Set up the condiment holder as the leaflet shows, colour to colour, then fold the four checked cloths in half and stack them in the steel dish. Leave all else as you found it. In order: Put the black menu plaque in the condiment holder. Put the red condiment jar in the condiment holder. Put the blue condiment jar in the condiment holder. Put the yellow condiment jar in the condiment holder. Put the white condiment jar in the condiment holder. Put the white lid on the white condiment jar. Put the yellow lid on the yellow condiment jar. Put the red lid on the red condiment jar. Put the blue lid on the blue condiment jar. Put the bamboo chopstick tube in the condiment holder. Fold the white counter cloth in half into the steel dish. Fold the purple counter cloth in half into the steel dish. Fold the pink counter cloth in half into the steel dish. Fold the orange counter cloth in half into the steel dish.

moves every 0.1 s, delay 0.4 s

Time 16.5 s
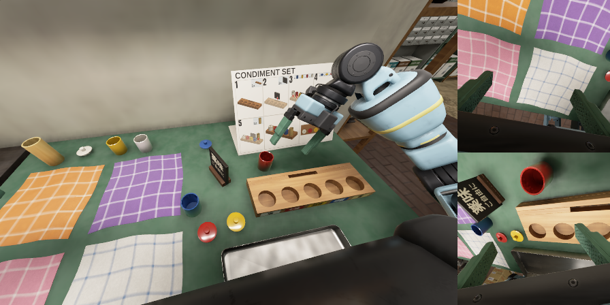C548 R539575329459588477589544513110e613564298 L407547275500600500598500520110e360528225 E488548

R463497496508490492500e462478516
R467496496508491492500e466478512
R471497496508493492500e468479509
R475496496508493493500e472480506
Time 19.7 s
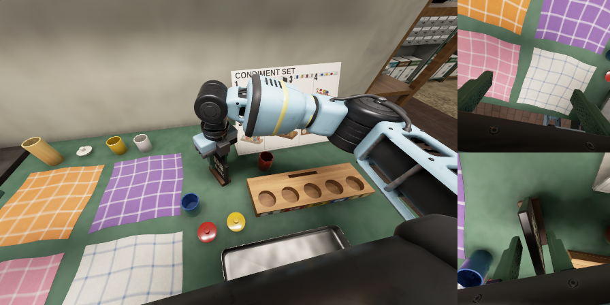C548 R492596332500600500582499557035e567547317 L407547275500600500598500520110e360528225 E488548

R500500500500500500495
hold
R500500500500500500495
hold
R500500500500500500495
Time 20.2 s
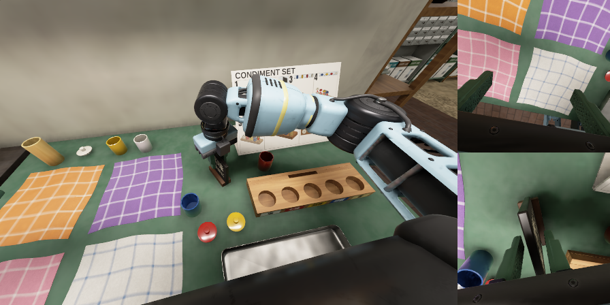C548 R492596332500600500582499557025e567547317 L407547275500600500598500520110e360528225 E488548

hold
R500500500500500500495
hold
R500500500500500500497
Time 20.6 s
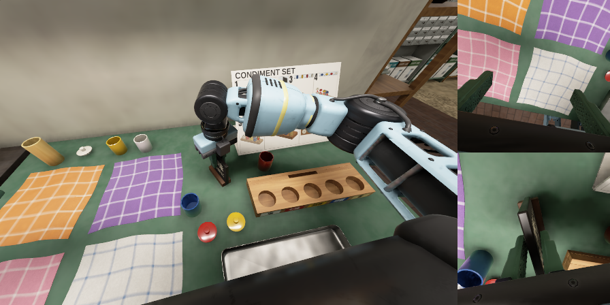C548 R492596332500600500582499557015e567547317 L407547275500600500598500520110e360528225 E488548

hold
hold
hold
R500496500
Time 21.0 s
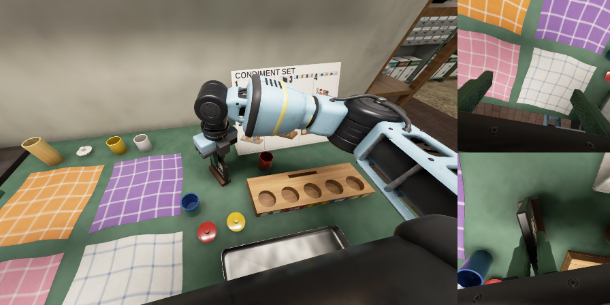C548 R492596332500600500582499557010e567547317 L407547275500600500598500520110e360528225 E488548

R500491500
R500486500
R500483500
R500481500e501487500
R500482500
R500486500
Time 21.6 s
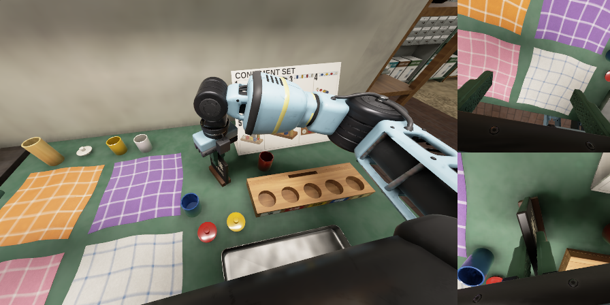C548 R492594332500600500582499557009e567546317 L407547275500600500598500520110e360528225 E488548

R500490500
hold
R500498500
hold
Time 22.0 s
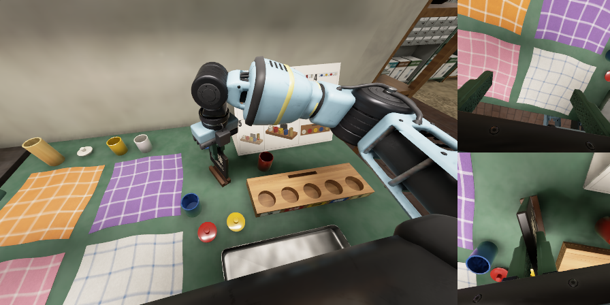C548 R492587332500600501582499557009e567542318 L407547275500600500598500520110e360528225 E488548

hold
R507493499500498500500
R515486498500495500500
R525481497500490500500
R531480496500487500500
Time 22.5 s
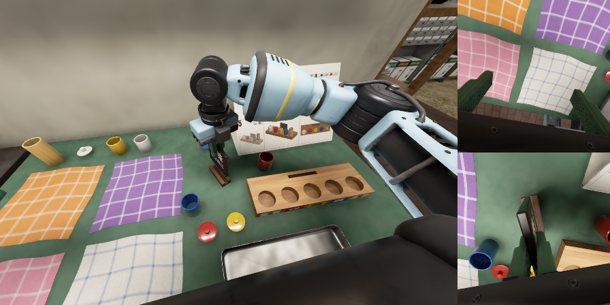C548 R492585332500600500582500557009e567541318 L407547275500600500598500520110e360528225 E488548

R533486497500485500500
R533494497499484500500
R534499498499483499500
R534500498500483499500e533498491
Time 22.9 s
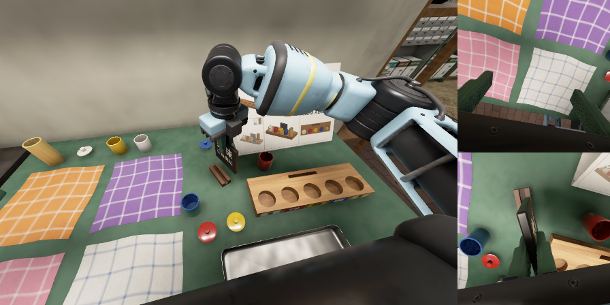C548 R500579330500600501576500565009e572539317 L407547275500600500598500520110e360528225 E488548

R534500498500483500500e531499490
R534499498500483500500
R534500498500484499500
R534500498500484499500
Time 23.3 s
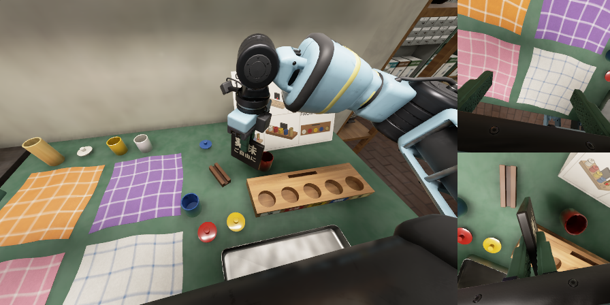C548 R513576329500600500561500580009e586539315 L407547275500600500598500520110e360528225 E488548

R534500498499483499500
R534499498499483500500
R534499498500483500500
R534500498500483499500
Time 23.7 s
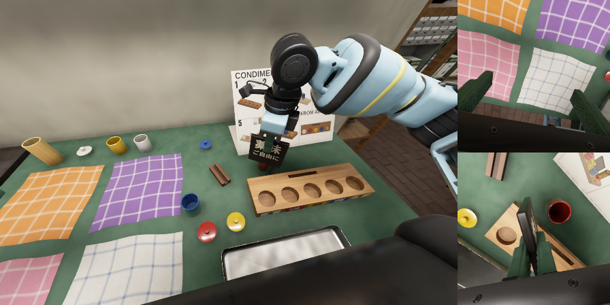C548 R529576328500600501536499593009e600539310 L407547275500600500598500520110e360528225 E488548

R534501498500484499500
R533502499500484500500
R531510500500486500500e524501478
R527519500499488499500
